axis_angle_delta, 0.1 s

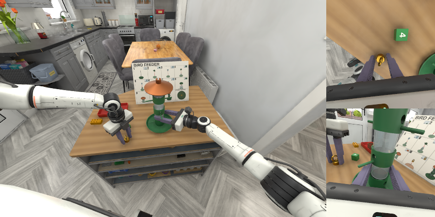R 590 168 800, 26 93 -24, 96 -27 0, 55. L 419 309 736, 0 0 -100, 95 -31 0, 38. Head 16 42. Camera 150 22 1264, 72 20 -67, 27 -96 0

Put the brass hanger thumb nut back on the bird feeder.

right position: -0.1 -0.1 -0.7; rotation: -0.72 0.70 0.02 1.1; gripper: 4.4
left position: 0.0 0.0 0.0; rotation: -0.44 -0.59 -0.67 0.1; gripper: 1.5
